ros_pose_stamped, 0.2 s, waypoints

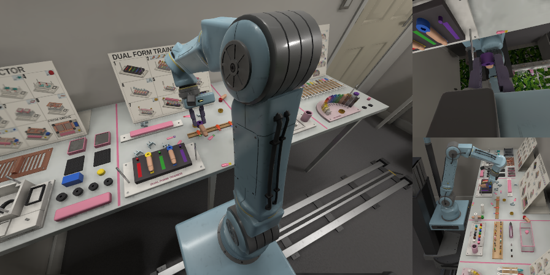R 386 36 142, -50 -2 -87, 1 -100 1, 21. Base. Camera 12 154 502, 61 -26 -75, -38 -92 0
pose: {position: {x: 0.3863, y: 0.0365, z: 0.1425}, orientation: {x: 0.966, y: 0.003, z: -0.257, w: 0.007}}
gripper: {position: 0.0210}
base: {forward: 0.0000, left: 0.0000, turn_left: 0.000}

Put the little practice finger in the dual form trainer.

pose: {position: {x: 0.3915, y: 0.0851, z: 0.1394}, orientation: {x: 0.966, y: 0.000, z: -0.259, w: 0.000}}
gripper: {position: 0.0114}
